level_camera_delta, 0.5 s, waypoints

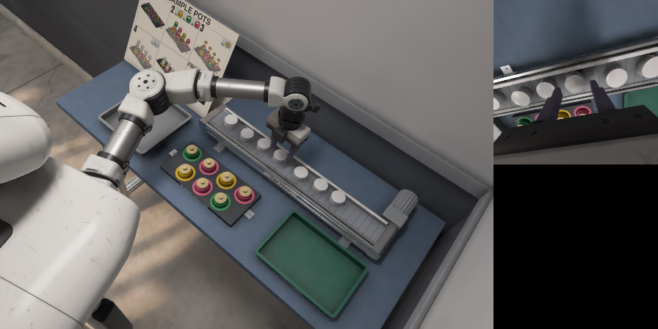R 172 891 675, -1 100 0, 75 1 -66, 53. Base. Camera 1004, 6 82 57, 100 -8 0

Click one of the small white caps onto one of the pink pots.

R499524500500500500500 B500500500
